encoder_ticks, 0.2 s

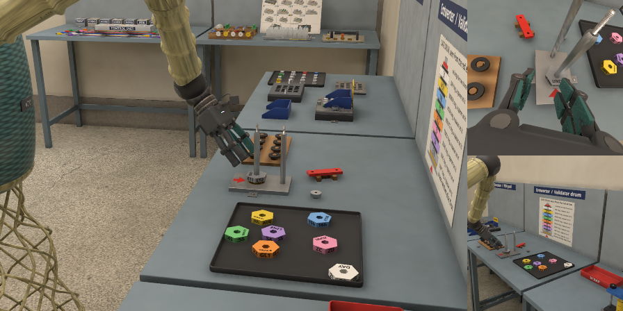R joints 122 -3 45 108 -107 -65 137, 721 103 73, 62 -25 -74, -38 -92 0, 49. Torso joints 659. Base. Camera 799 -1257 591, -7 93 -36, 100 7 -1
3432,2008,2565,3282,828,1308,3604,49,659,0,0,2048

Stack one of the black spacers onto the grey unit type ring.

3441,2021,2563,3314,719,1394,3528,49,659,0,0,2048
